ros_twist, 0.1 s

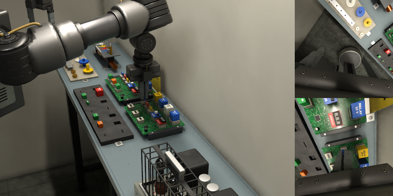R 582 -231 912, 0 0 -100, 86 -52 0, 4. L 565 266 1086, 0 0 -100, 0 -100 0, 110. Base. Camera -451 -1056 1619, 69 54 -48, 61 -79 -2

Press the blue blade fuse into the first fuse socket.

right_twist: {linear: {x: 0.002, y: 0.000, z: -0.019}, angular: {x: 0.00, y: 0.00, z: 0.00}}
right_gripper: {position: 0.000}
left_twist: {linear: {x: 0.000, y: 0.000, z: 0.000}, angular: {x: 0.00, y: 0.00, z: 0.00}}
left_gripper: {position: 0.110}
cmd_vel: {linear: {x: 0.000, y: 0.000}, angular: {z: 0.00}}
